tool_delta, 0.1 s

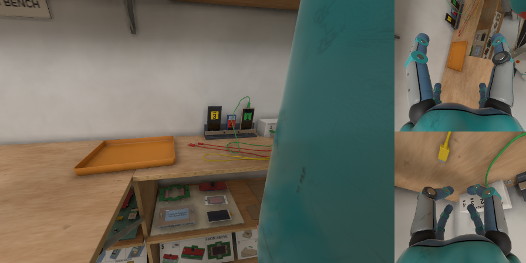R 442 191 545, 32 82 47, -23 -41 88, 42, tips 0 -26 123, 26 0 123, 0 30 123, -31 0 123. L -246 -161 17, 39 55 74, 85 9 -52, 126, tips 0 73 123, 73 0 123, 0 -73 123, -73 0 123. Base. Head -57 20. Camera 281, 0 34 94, 100 0 0

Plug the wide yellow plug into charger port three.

R498483499506490514495t500499500i501500500m500496500r503500500 L500500500 B500500500
